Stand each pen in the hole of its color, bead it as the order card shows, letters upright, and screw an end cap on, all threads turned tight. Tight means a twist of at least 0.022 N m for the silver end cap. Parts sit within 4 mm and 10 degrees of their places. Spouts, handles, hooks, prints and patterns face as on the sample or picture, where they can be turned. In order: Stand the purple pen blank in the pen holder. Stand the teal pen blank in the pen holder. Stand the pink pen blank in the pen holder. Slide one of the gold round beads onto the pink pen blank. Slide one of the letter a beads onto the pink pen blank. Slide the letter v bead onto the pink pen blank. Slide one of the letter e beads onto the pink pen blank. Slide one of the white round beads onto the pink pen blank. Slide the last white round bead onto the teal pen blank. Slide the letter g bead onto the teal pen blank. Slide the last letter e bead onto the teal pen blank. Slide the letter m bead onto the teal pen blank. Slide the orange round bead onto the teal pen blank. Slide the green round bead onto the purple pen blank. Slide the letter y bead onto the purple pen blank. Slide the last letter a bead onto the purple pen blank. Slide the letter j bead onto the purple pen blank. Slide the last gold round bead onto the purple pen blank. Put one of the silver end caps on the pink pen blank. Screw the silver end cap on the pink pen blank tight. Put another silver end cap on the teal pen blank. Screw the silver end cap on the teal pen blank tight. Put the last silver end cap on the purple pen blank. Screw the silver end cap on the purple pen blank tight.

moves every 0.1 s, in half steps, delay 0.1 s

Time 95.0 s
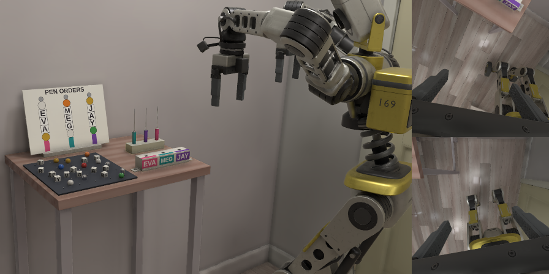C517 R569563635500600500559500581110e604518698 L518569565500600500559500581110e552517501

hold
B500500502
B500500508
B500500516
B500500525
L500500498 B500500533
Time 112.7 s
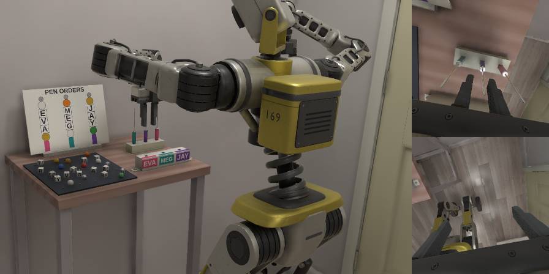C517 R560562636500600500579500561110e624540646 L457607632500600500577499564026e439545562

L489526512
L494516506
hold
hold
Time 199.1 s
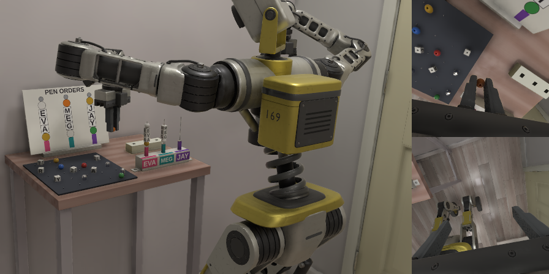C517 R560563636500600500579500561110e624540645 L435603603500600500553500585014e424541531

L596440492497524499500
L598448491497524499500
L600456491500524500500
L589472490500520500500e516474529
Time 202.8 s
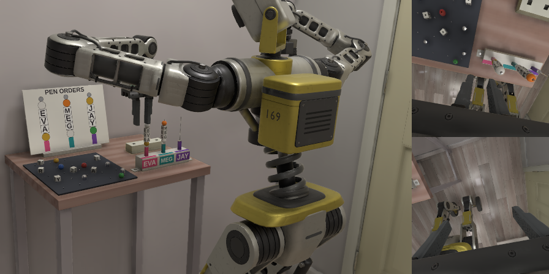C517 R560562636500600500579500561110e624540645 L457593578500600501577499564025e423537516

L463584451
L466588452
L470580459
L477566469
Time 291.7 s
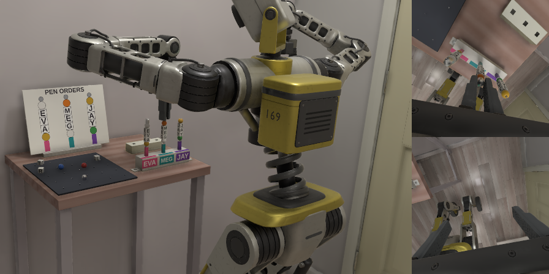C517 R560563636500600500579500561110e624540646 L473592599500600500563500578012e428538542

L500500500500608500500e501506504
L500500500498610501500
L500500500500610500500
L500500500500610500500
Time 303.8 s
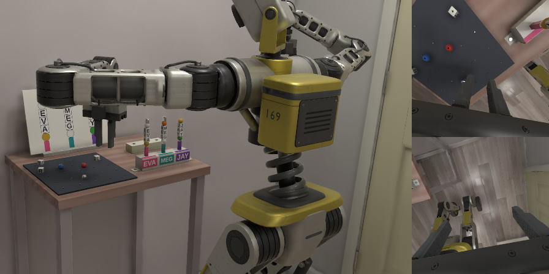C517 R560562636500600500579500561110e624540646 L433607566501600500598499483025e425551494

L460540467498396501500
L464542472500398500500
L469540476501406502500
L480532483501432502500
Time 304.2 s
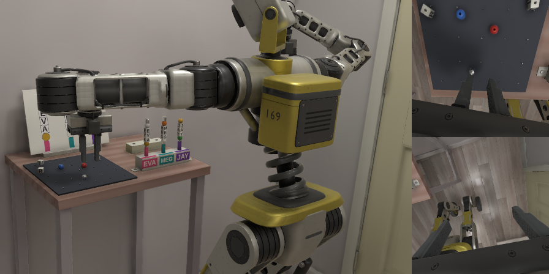C517 R560563636500600500579500561110e624540646 L425616559501600500583500556025e428553487

L491520492500458500500
L497510499500480500500
hold
hold
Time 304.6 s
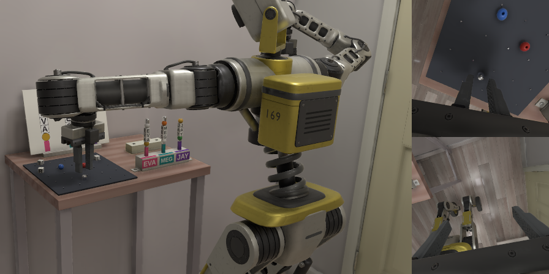C517 R560563636500600500579500561110e624540646 L422621557500600500558500582025e428554486

hold
L500512500
L500524500500502500500
L502528499
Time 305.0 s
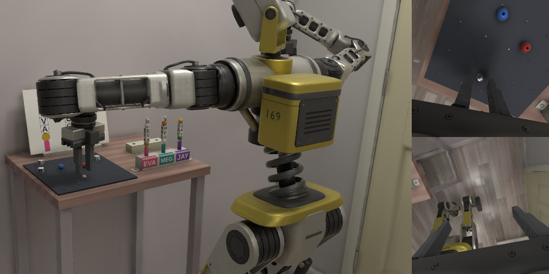C517 R560563636500600500579500561110e624540646 L422622557500600500558500582025e428554486

L502524499
L499514498
hold
hold
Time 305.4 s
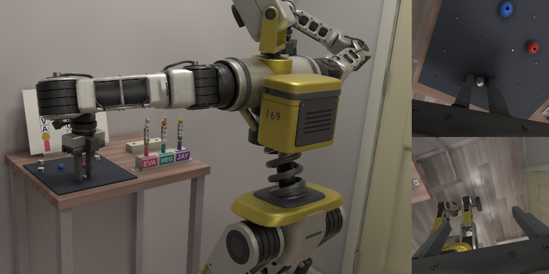C517 R560562636500600500579500561110e624540646 L422627556500600500558500581025e428555487

L500500500500500500475
hold
hold
hold
L501496502
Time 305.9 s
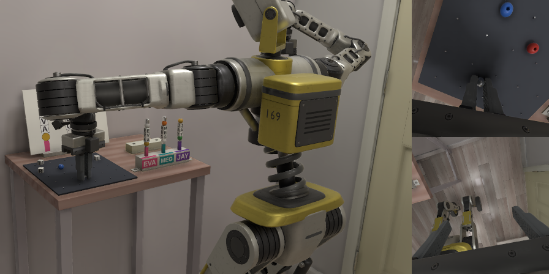C517 R560562636500600500579500561110e624540646 L422627556500600500558500581012e428555486

L501472502
L504442505500498500500
L520420515500490500500
L538410532500482500500e488480523
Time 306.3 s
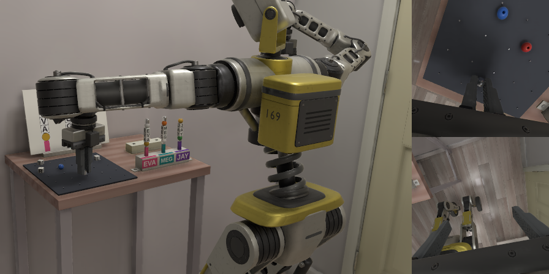C517 R560562636500600500579500561110e624540646 L422621557500600500558500582012e428554486

L552412544500476500500e482478542
L560418550499474498500e483480556
L565424552499472498500e482478562
L566424554500470500500
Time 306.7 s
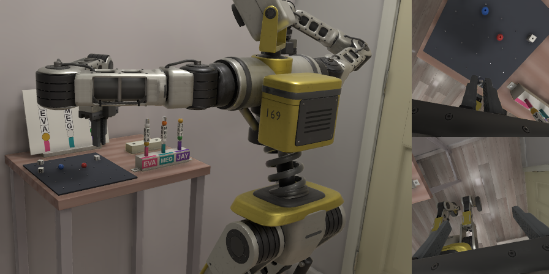C517 R560563636500600500579500561110e624540645 L433602565500600500544500590012e425550493

L570432559500470500500
L575444564499470498500
L581464568499468498500
L584478571502468499500
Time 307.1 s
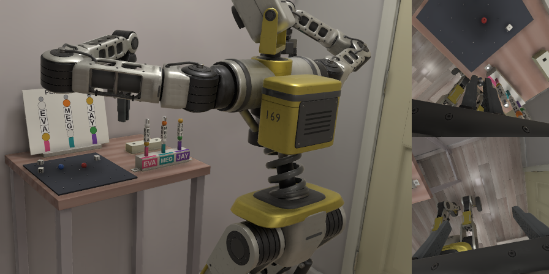C517 R560562636500600500579500561110e624540646 L448587578500600500523500597012e422544511

L587492573502470499500
L587500573502470499500
L587504573500470500500e532480605
L584506571500472500500e542478602
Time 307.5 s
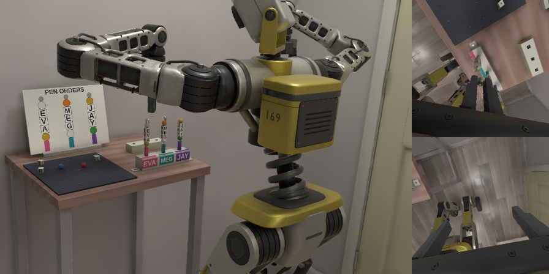C517 R560562636500600500579500561110e624540646 L466585593500600500501500600012e425540535

L575506562502476499500
L560506550502480499500
L538502532502486499500
L520500517
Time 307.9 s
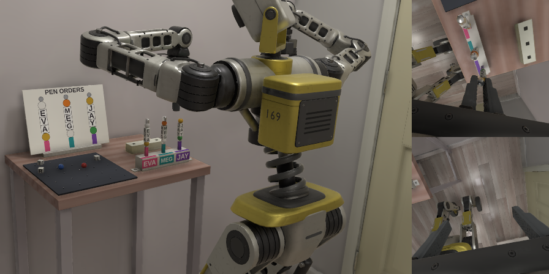C517 R560563636500600500579500561110e624540646 L482586606500600500483500599012e434537553

L506500506502498499500
hold
L500500500
hold
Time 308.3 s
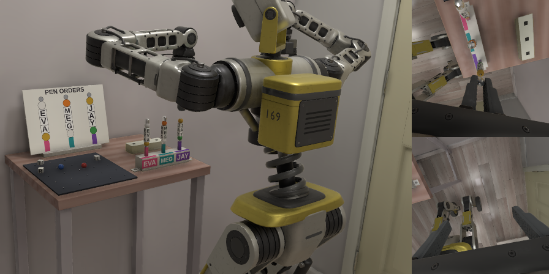C517 R560563636500600500579500561110e624540646 L485586609500600501480499598012e435537556

L500502500
L500516500498500501500
L500528500
L500530500
L500524500
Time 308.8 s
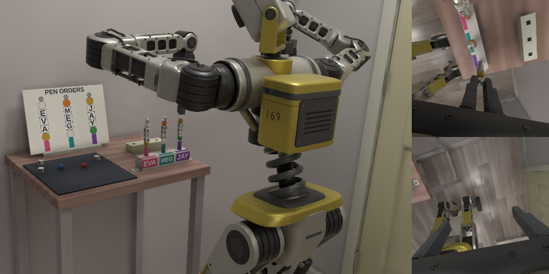C517 R560563636500600500579500561110e624540646 L485590609500600500480500598012e436538556

L500514500
hold
hold
L500504500500544500500
L500504500500590500500
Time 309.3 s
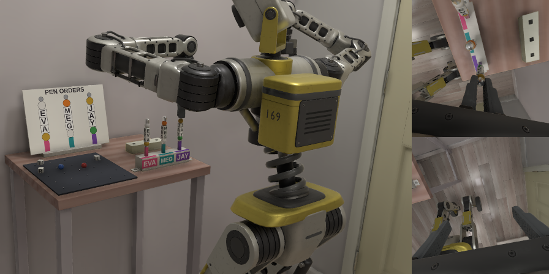C517 R560562636500600500579500561110e624540646 L485592609500600500480500598012e435540557

L500504500500610500500
L498504501500612500500e501508502
L498504501500612500500
L500504500500612500500
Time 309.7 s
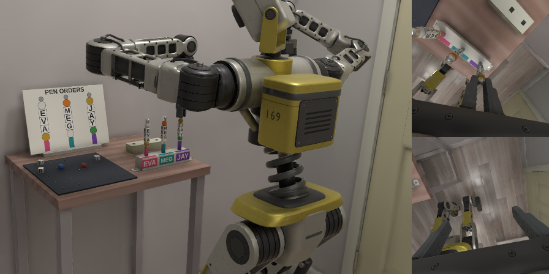C517 R560563636500600500579500561110e624540646 L485592609500600500549500587012e435542557

L500504500500612500500
L500504500500612500500
L500504500500612500500e500502500
L500502500500612500500
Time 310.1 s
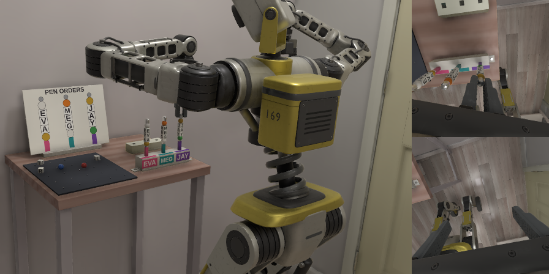C517 R560562636500600500579500561110e624540646 L485592609500600500597500524012e435544557

L500502500500612500500
L500504500500612500500
L500502500500612500500
L500502500500612500500
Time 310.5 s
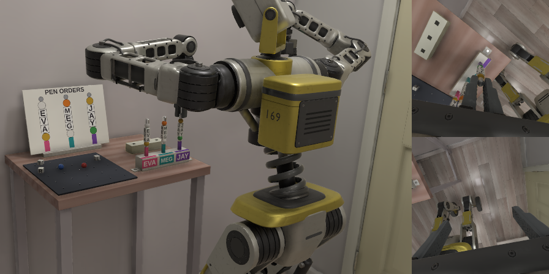C517 R560562636500600500579500561110e624540646 L485592609500600500584500446012e435545557

L500502500500612500500e500502500
L500502500500610500500
L500502500500610500500
L500502500500612500500
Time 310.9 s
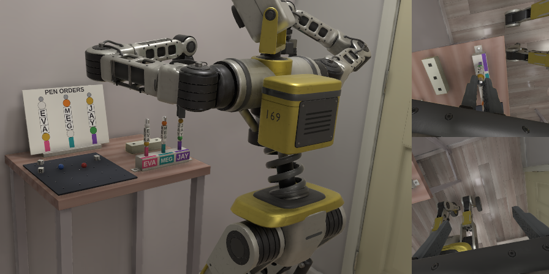C517 R560563636500600500579500561110e624540646 L485592609500600500519500402012e435546557

L500502500500612500500
L500502500500612500500e500502500
L500502500500610500500
L500502500500610500500
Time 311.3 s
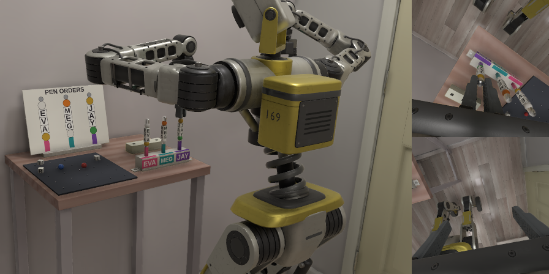C517 R560562636500600500579500561110e624540646 L485592609500600500442500419012e435548557

L500502500500610500500
L500502500500612500500
L500502500500612500500e500502500
L500502500500604500510
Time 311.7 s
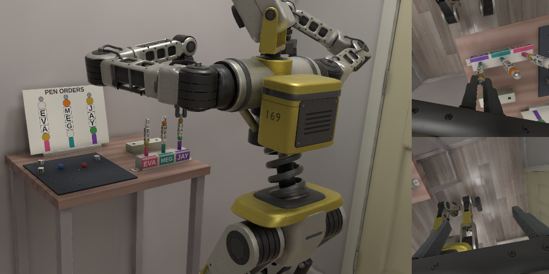C517 R560562636500600500579500561110e624540646 L485592609500600500401500487012e435549558

L500502500500564500509
L500502500500524500500
hold
L502500499500498500500
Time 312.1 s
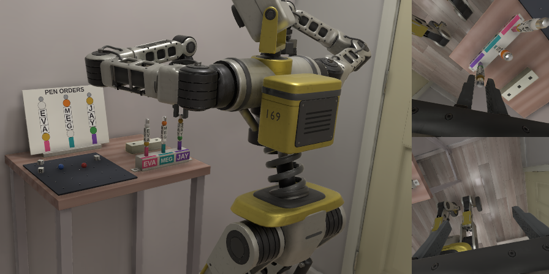C517 R560563636500600500579500561110e624540646 L485592609500600500407500536021e435550558

L500498500500484500500
L500498500500464500500
L500498500500432500500
L500500500500406500500e499490498
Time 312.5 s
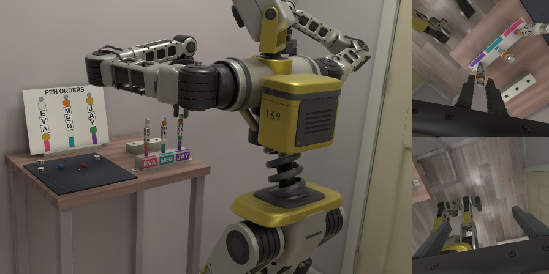C517 R560562636500600500579500561110e624540646 L485592609500600500403500524021e435550558

L500500500500392500500
L500500500500388500500
L500500500500388500500
L500500500500390500500
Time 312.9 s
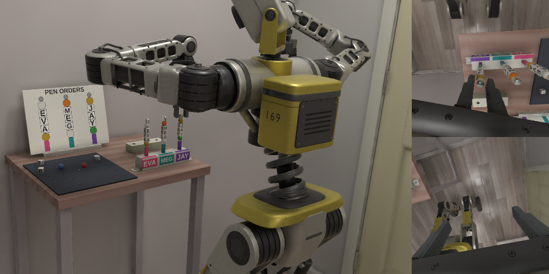C517 R560562636500600500579500561110e624540646 L485592609500600500413500451021e435548558

L500500500500390500500
L500500500500388500500e499488498
L500500500500388500500
L500500500500390500500
